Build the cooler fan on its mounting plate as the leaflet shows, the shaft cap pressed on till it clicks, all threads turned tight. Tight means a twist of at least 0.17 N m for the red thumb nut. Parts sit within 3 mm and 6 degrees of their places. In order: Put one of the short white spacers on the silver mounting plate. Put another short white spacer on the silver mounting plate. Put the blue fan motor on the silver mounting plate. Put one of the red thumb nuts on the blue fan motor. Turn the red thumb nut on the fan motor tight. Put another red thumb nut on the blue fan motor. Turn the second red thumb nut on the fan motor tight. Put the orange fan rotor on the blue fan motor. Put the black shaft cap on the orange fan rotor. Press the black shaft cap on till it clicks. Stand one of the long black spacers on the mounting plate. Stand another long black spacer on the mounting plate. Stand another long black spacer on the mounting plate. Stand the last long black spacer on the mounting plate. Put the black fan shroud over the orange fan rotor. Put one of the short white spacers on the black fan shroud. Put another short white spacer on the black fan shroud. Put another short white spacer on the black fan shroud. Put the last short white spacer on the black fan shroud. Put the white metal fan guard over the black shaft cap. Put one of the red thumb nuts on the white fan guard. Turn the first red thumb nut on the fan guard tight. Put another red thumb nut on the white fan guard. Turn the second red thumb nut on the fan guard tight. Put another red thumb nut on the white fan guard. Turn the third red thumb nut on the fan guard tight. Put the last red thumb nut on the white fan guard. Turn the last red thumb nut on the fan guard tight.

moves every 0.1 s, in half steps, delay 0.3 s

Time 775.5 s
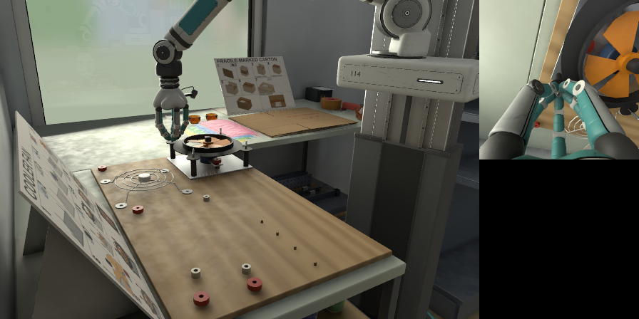C519 R448579540500600500493500400010t500487647i512495647m508510647r492511647l488496646e525450525

Rr499501500
Ri501500500m500501500l499500500
Rt500500499m501501500r500501500
Rt500497499i503500499m502503499r498502499l497499499
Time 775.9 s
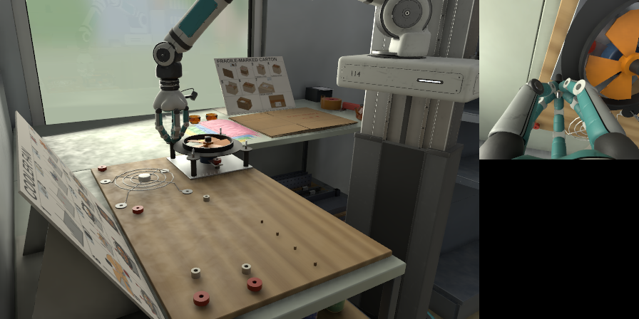C519 R448579540500600500493500400013t500485648i513494647m508511648r491512647l486495647e524450525

Rt500493499i507499499m505507499r496505500l494498500
Rt500493499i508499499r497505500
Rt500497500i505499500m503504500
Ri501500500m501501500l499500500
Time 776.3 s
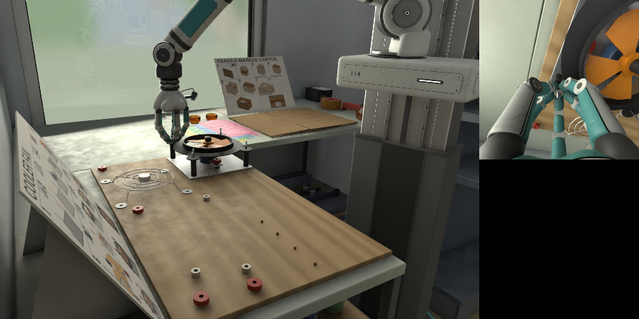C519 R448580540500600500493500400019t500482647i516494646m510514647r489514646l484494646e524450525

hold
Rt500501500
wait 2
R502486500
R504472499
R508456491
